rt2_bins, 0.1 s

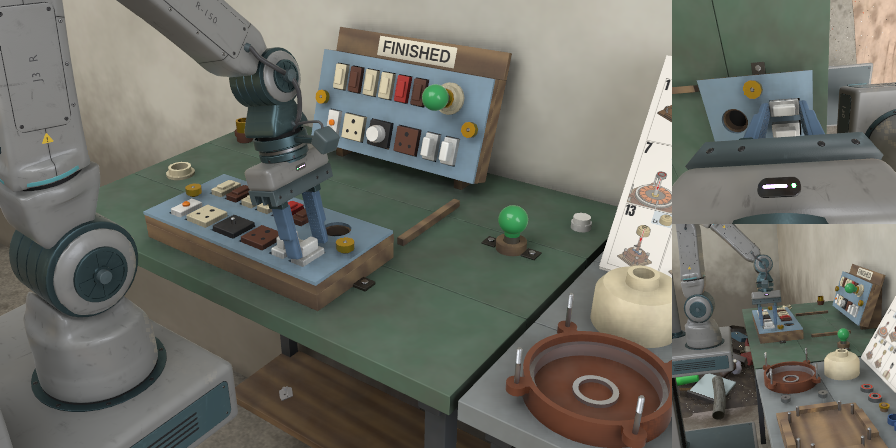R 325 -122 68, 0 -23 -97, -100 0 0, 42. Camera -325 -735 565, 67 58 -47, 64 -77 -4

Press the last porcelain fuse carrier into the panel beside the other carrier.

0 128 128 128 128 128 128 153
